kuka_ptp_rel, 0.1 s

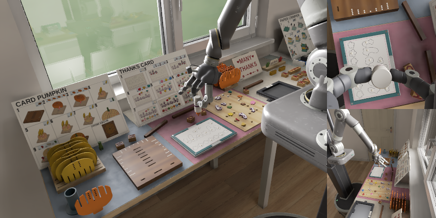R joints 8 29 15 124 28 31 -26, 512 141 158, 7 38 -92, 99 -17 0, 25, tips 0 -27 157, 30 109 170, 0 22 160, -30 109 170. Torso joints 782. Base. Camera -277 681 701, 78 -37 -51, -48 -87 -10

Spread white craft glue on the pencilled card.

PTP_REL {A1 -4.33, A2 -0.39, A3 -0.08, A4 0.56, A5 2.30, A6 -3.11, A7 5.67}
GRIP(10.7)
